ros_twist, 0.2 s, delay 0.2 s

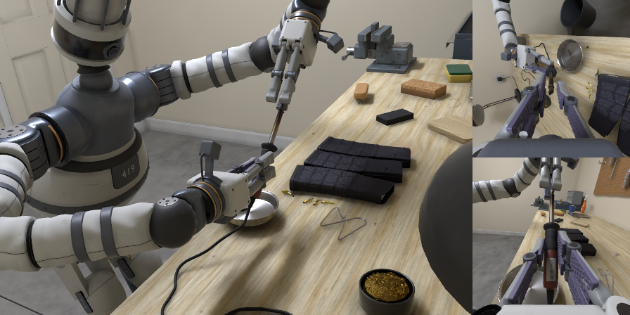R 477 -70 115, 6 99 -9, 99 -5 10, 20. L 470 47 200, 3 -76 -65, -9 65 -76, 18. Camera 853 -731 499, -48 76 -43, 86 50 -9

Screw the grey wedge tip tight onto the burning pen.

right_twist: {linear: {x: -0.004, y: 0.000, z: 0.003}, angular: {x: 0.00, y: -0.17, z: -0.14}}
right_gripper: {position: 0.000}
left_twist: {linear: {x: 0.009, y: -0.003, z: 0.007}, angular: {x: -0.09, y: 1.56, z: 1.32}}
left_gripper: {position: 0.018}
